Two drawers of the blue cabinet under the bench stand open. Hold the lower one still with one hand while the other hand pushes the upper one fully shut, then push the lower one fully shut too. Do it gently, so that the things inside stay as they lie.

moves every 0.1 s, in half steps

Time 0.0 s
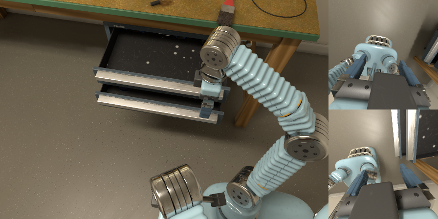C561 R530665349500600500519500598094e588648313 L504667273500600500520500598094e532648210

R501496498500500500461 L501498498500500500461
R500500500504500500500 L500502504504500500500
R498504504512498499500 L496506513512500499500
R497514512521498499500 L487518531521500497500
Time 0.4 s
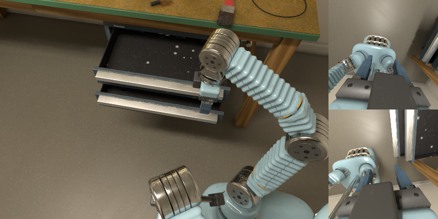C561 R530666350501600505519495598057e589648312 L503668275501600505520495598056e532648210

R490522520529498496500 L477532551529498496500
R487532527535498497500 L469548572534498494500
R482540531538496496500 L464556587537498493500
R481542533537496498500 L464560596538498494500
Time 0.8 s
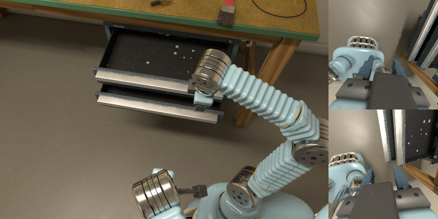C561 R527674356503596527516473595055e592648309 L497678290505596526518474595055e529649208

R480544532538496496500 L465562599538498496500
R480542532537498498500 L467562600538498496500
R480542532537498498500 L467560600538498496500
R480542532535496497500 L469560600538498494500
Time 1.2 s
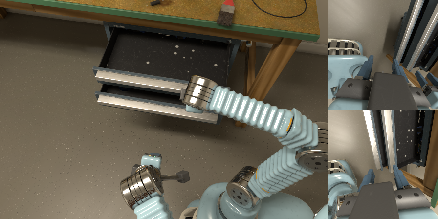C561 R523683362504587549514451586055e593648306 L490690309507587548516452586055e525651211

R481542533536496495500 L471560600538498494500
R480540532538498496500 L473560600538498494500
R480540532537498498500 L472558598538498496500
R479538530535496497500 L474560599538498496500
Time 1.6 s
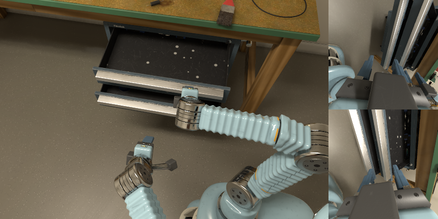C561 R518691369506572569511431571055e592648305 L485702329510573568513432572055e517655217

R481538531535496497500 L475560597538498494500
R481540531536496495500 L477560598538498494500
R481540531538496496500 L478560596538498494500
R479540530538496496500 L479562597538498496500
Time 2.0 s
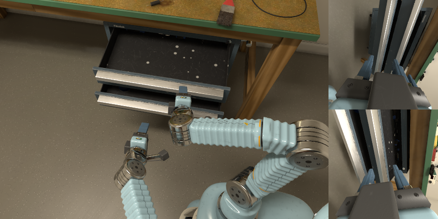C561 R514700376506553585507415553055e587647307 L480714348512554583509416554055e504665225

R478538527535498497500 L480564595538498494500
R478538527535498497500 L481564593538498494500
R481538526535496497500 L482566591538498494500
R481538524538496496500 L484564583538498494500
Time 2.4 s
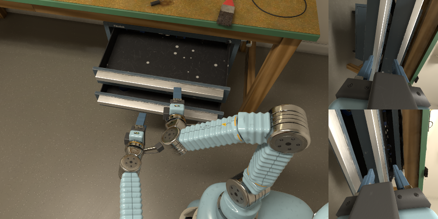C561 R510708381505532595504405532055e577647318 L477728366513533594505405532055e487687233

R482534523538496496500 L486562573538498494500
R482528518538496496500 L487556558538498494500
R487520514538496496500 L490548544538496494500
R492512507530498497500e448546584 L491536527534496494500
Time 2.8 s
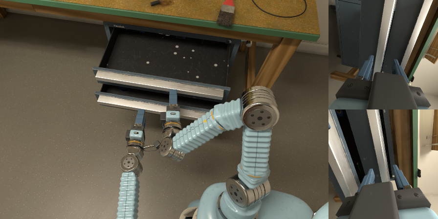C561 R507714385503508600501400508055e565654337 L475739377512509599501400509055e477721239

R496506503521498497500 L494524513524498496500
R500500500513500500500 L496510503514498498500
hold
hold
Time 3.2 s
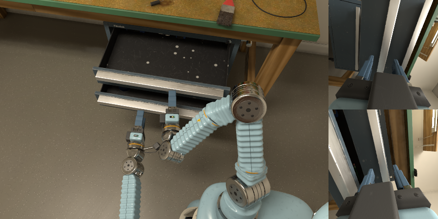C561 R506715385502500600500400500055e560659345 L474742378511501599500400501055e477737240

hold
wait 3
R503494499 L503494499
R504492497 L503492499
hold
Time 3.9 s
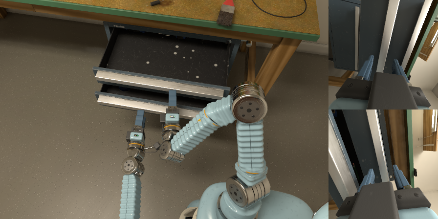C561 R507714385503500600500400500055e560659344 L474741378511500599499400500055e477737240

hold
hold
R499498515 L502498514
R500498531 L503498530
R501498543 L507498541
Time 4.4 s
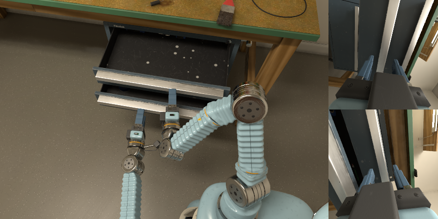C561 R507715388503500600500400500055e561659344 L474741381511500599499400500055e478736243

R502496541 L506496538
R502496532 L505496531
R502498519 L504498520
R501496507 L503496508
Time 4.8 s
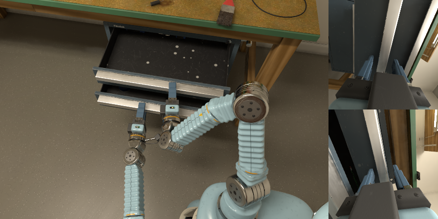C561 R507714394503500600500400500055e562659344 L475741387511500599499400500055e483736250

hold
hold
R501496498500500500460 L501496498502500501460
R501496498500500500460 L501496498502500501460
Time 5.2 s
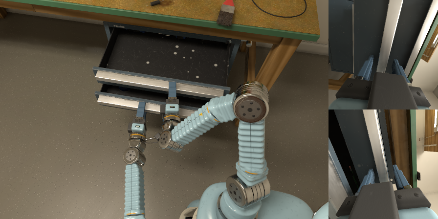C561 R507715395503500600500400500048e562659344 L475741388511500599500400500052e483736251

R501496498500500500460 L501498498500500500460
R503496499500500500466 L501496498500500500463
hold
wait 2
R504492506
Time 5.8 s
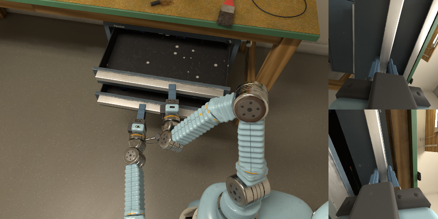C561 R507715395503500600500400500024e562659344 L475742388511500599500400500024e483736251

R505492513
R507492526
R509492536
R512492548
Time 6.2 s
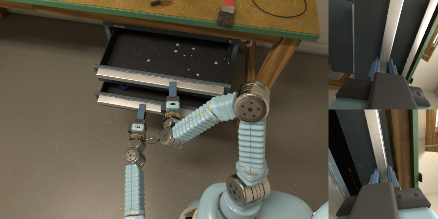C561 R507715398503500600500400500024e563658344 L475742388511500599500400500024e483736251

R514492558
R516492568
R518492573
R518492576
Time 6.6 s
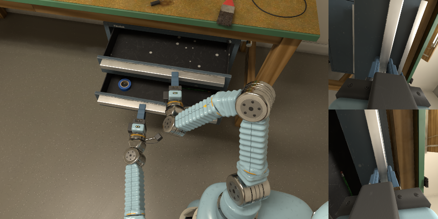C561 R510715412502500600500400500024e566658345 L475742388511500599500400500024e483736251

R518492576
R518492578
R519492579
R519492579e509518527
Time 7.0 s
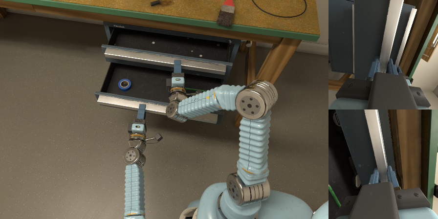C561 R513715427502500600500400500024e567660347 L475742388511500599500400500024e483736251

R518492576
R518492576
R518492573
R516492563
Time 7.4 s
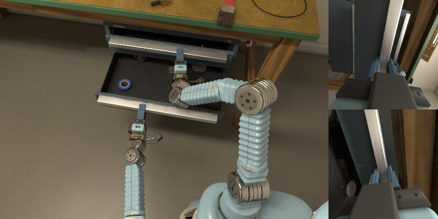C561 R516715441502500600500400500024e568663352 L475742388511500599500400500024e483737250

R516492554
R512492544
R511492537
R508492524
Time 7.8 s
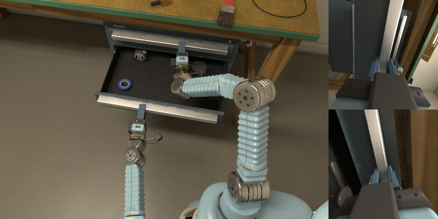C561 R518715453502500600500400500024e568666355 L475742388511500599500400500024e483737250

R506492514
R505492504
R505492507
hold
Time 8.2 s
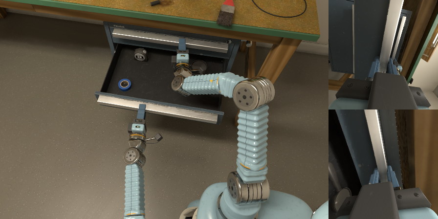C561 R519715455502500600500400500024e568667356 L475742388511500599500400500024e483737250

hold
R501496498500500500500 L501496498500500500500
hold
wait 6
R501496498500500500531 L501496498500500500531
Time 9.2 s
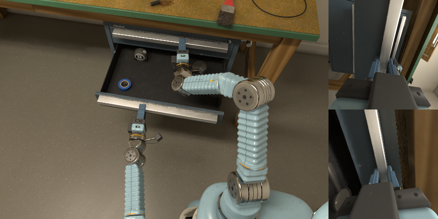C561 R519715455502500600500400500024e568667356 L475742388511500599500400500024e483737251

hold
hold
hold
hold
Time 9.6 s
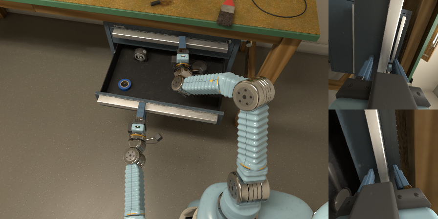C561 R519715455502500600500400500055e568667356 L475742388511500599500400500055e483737251

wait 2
R502494492 L501496494
R503492484 L499494484
R496492458 L497492465
R485494426 L492494445
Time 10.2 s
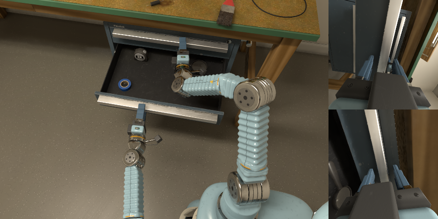C561 R519715452502500600500400500055e568666355 L475741385511500599500400500055e481737247

R475494401500498500500 L487496427
R470494394500496500500 L481496415
R464494396500494500500 L478496409
R461496398500494500500 L474496407
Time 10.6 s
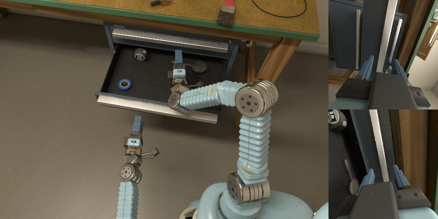C561 R513714433500500600500400500055e567661348 L471741370511500599500400500055e473738232

R459498397500492500500 L472498406
R459496397500492500500 L471496405
R456496398500492500500 L468496406
R454496397500494500500e479506506 L465496407
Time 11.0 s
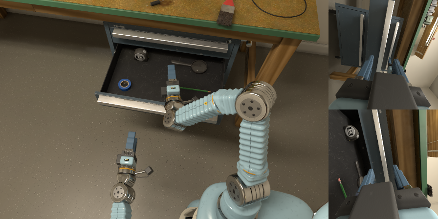C561 R505714413494500600500400500055e565659345 L465741352510500599500400500055e468738214

R454500399500494500500 L464498409
R455504400500492500500 L464498411
R454514402499492502500 L464498411
R454522402499492502500 L462496410
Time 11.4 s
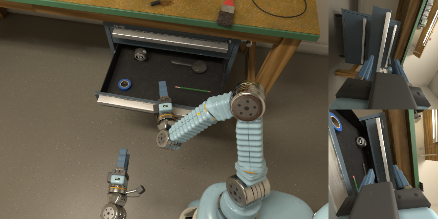C561 R496716394489500599500400500055e559661347 L458741334511500599500400500055e467736197

R455534406502494501500 L464496418
R458548413502494501500e409544518 L470496434
R462564428500496500500e398544503 L479498452
R469572445e398546495 L486496469
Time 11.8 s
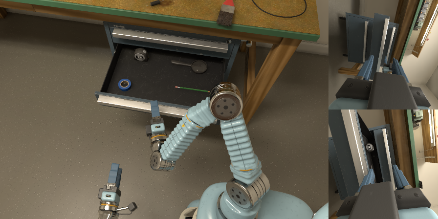C561 R487725377485500599500400500055e544668350 L452741321511500599500400500055e468734186

R479574474e414546498 L493496483
R487570503e436538495
R493552528e461520492
R497532543500500500500e484506492
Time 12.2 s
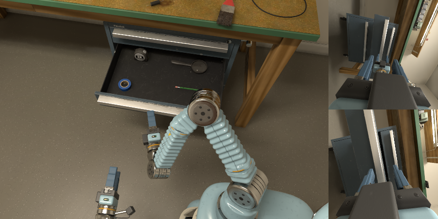C561 R484739376485500599500400500055e530675350 L451741319511500599500400500055e468733184

R499514544e495496491
R499504538e504494493
R498498528 L501496498
R497496519
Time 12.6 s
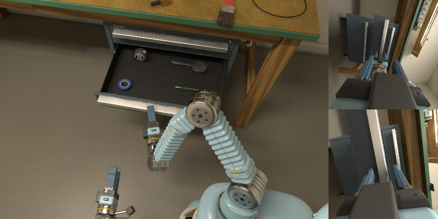C561 R483741384485500599500400500055e530675348 L451741319511500599500400500055e468734184

hold
R501496503
hold
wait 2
R501496498500500500460
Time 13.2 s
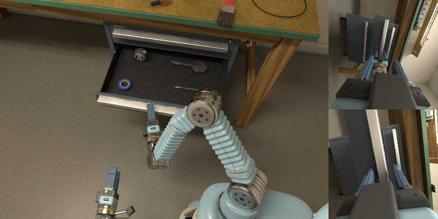C561 R483741385485500599500400500055e531674349 L451741319511500599500400500055e468734184

R501496498500500500460
R501496498500500500460
R501496498500500500466
hold
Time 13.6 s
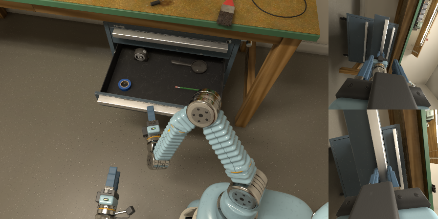C561 R483742385485500599500400500024e531675349 L451741319511500599500400500055e468734184

hold
R502492501
R504492506
R504492515
R506492528
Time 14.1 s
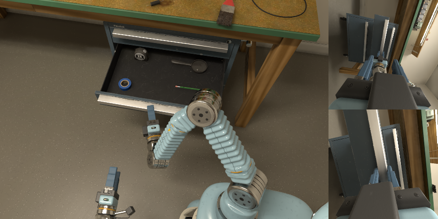C561 R483742386485500599500400500024e531674349 L451741319511500599500400500055e468733184

R510492538
R511492550
R514492558
R516492568
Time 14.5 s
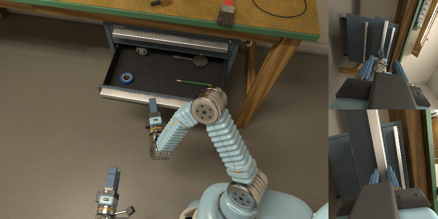C561 R485742396485500599500400500024e535674351 L451741319511500599500400500055e468733184

R516492572
R518492578
R518492576
R518492576
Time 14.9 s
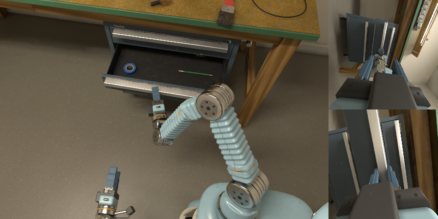C561 R488742411484500599500400500024e540673353 L451741319511500599500400500055e468733184

R518492576
R518492578
R518492576
R517492575
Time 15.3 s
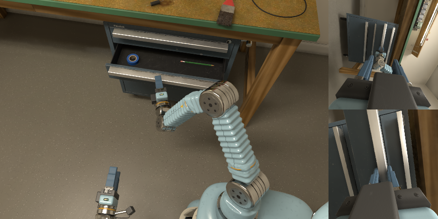C561 R491742427484500599500400500024e543674356 L451741319511500599500400500055e468733184

R518492573
R518492576e514514522
R518492576
R518492573
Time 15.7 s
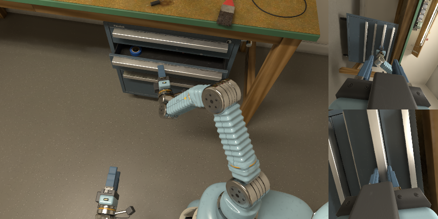C561 R494742442484500599500400500024e546677360 L451741319511500599500400500055e468733184

R518492569
R516492559
R515492552
R512492539
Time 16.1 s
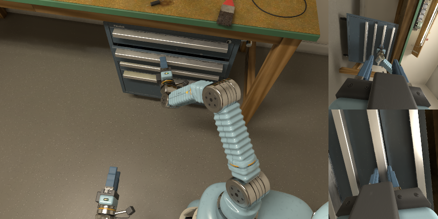C561 R497742453484500599500400500024e547679363 L451741319511500599500400500055e468733184

R509492531
R509492522
R505492516
R505492507
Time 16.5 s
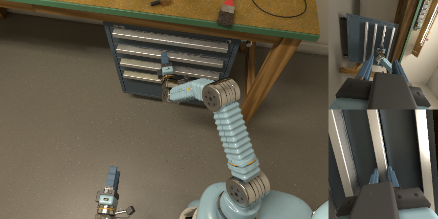C561 R498742459484500599500400500024e547681365 L451741319511500599500400500055e468733184

R504492502
hold
R504492502
hold
hold
R501496498500500500500
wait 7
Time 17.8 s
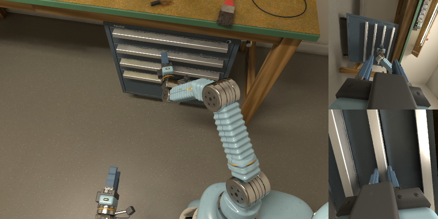C561 R498742459484500599500400500024e547682365 L451741319511500599500400500055e468733184

R501496498500500500531
hold
hold
hold
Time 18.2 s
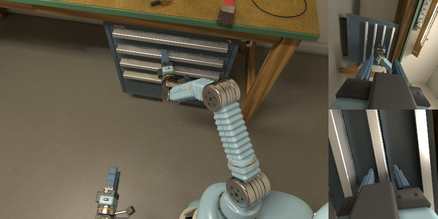C561 R498741459484500599500400500054e547682365 L451741319511500599500400500055e468733184

hold
R502496492
R506494483500502500500
R510492461
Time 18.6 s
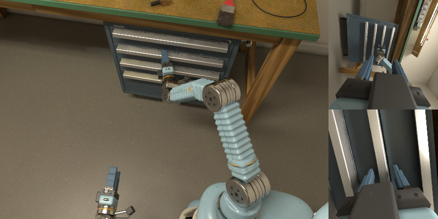C561 R498742458485500599500400500055e547681364 L451741319511500599500400500055e468734184

R510492438
R512494421
R513496419
R513496424
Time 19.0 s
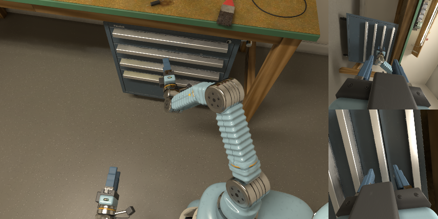C561 R500741444485500599500400500055e548676361 L451741319511500599500400500055e468734184

R511496432
R510496447
R507496463
R503496481
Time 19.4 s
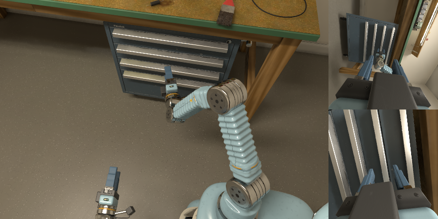C561 R502741435485500599500400500055e549673358 L451741319511500599500400500055e468734184

hold
hold
hold
hold
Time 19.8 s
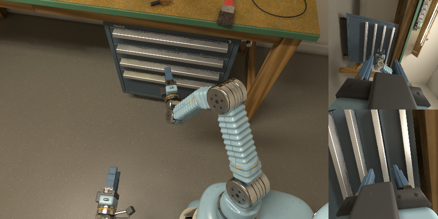C561 R502741433485500599500400500055e549673358 L451741319511500599500400500055e468733184

hold
hold
hold
hold
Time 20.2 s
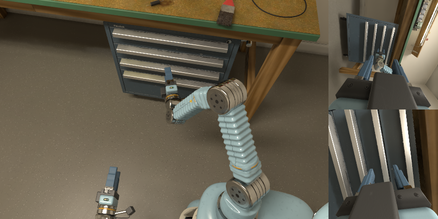C561 R502741433485500599500400500055e549673358 L451741319511500599500400500055e468733184

hold
hold
hold
hold
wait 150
done
